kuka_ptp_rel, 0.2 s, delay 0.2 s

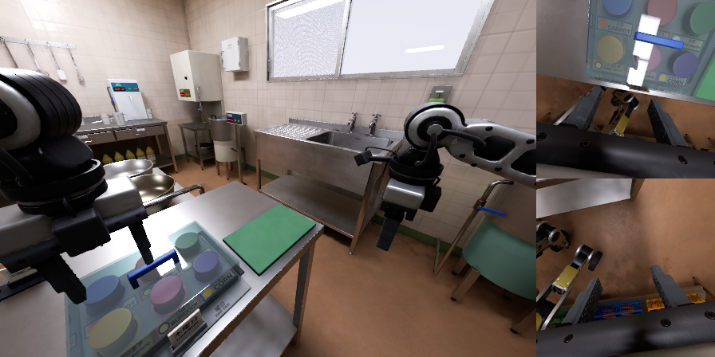R joints 95 62 -76 113 -80 106 8, 389 -265 172, 0 0 -100, 71 -70 0, 69. L joints 115 57 -86 129 -64 100 116, 307 192 205, 1 0 -100, 66 -75 1, 65. Torso joints 375. Base. Camera 131 -6 429, 89 -6 -45, -7 -100 0

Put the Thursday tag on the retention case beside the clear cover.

R: PTP_REL {A1 0.04, A2 -0.02, A3 0.02, A4 0.08, A5 0.03, A6 0.03, A7 0.10}
L: PTP_REL {A1 -1.00, A2 8.88, A3 1.18, A4 -1.33, A5 -2.22, A6 3.42, A7 -11.14}
